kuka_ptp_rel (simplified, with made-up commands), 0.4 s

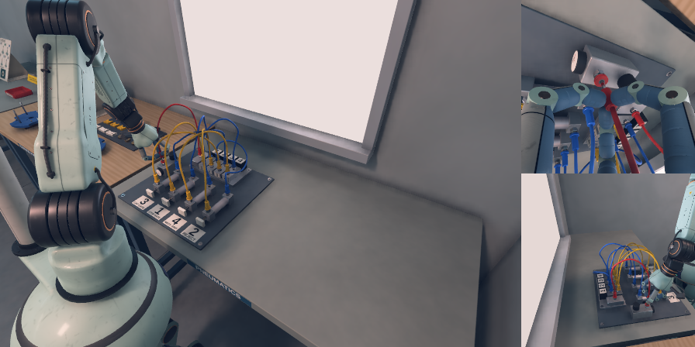R joints -47 29 112 -48 30 92, 399 323 99, 37 -5 -93, 92 -7 37, 9, tips 0 -12 131, 12 6 132, -12 5 132. Torso joints 303. Base. Camera -125 -522 693, 65 46 -60, 57 -82 -1

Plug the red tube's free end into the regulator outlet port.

PTP_REL {A1 0.13, A2 0.70, A3 -0.02, A4 -0.88, A5 -0.50, A6 0.88}
GRIP(0.0)
SET_thumb({thumb_x 0.0, thumb_y 1.5, thumb_z -0.7})
SET_index({index_x -2.1, index_y -1.8, index_z -2.0})
SET_middle({middle_x 3.0, middle_y -1.1, middle_z -1.9})
